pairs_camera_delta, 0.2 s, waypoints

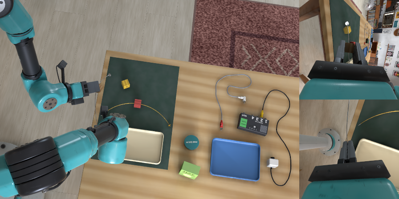R -180 110 1398, -34 -24 91, 92 -27 28, 0. L -203 -45 1432, 77 -19 61, 61 -7 -79, 24. Camera 2142, 6 -37 -93

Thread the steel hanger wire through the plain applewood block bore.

R: position x=+13 y=+24 z=-11 rotation rx=-1.9 ry=+2.8 rz=-8.0 grip=+3 | L: position x=+0 y=+0 z=+0 grip=-24
